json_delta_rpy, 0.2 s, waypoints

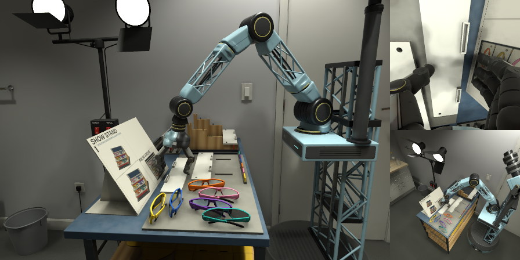R 731 243 53, 16 -4 -99, 99 -1 16, 85, tips 0 -56 176, 30 53 178, 0 53 178, -30 53 178. Base. Camera 527 1260 452, 10 -97 -22, -100 -9 -3

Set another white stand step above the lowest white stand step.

{"arm": {"position": {"x": -1.1, "y": -0.3, "z": 0.8}, "rotation": {"roll": -0.2, "pitch": 1.6, "yaw": 0.0}, "thumb": {"thumb_x": 0.0, "thumb_y": 0.3, "thumb_z": 0.1}, "index": {"index_x": 0.0, "index_y": 0.3, "index_z": 0.0}, "middle": {"middle_x": 0.0, "middle_y": 0.3, "middle_z": 0.0}, "ring": {"ring_x": 0.0, "ring_y": 0.3, "ring_z": 0.0}}}
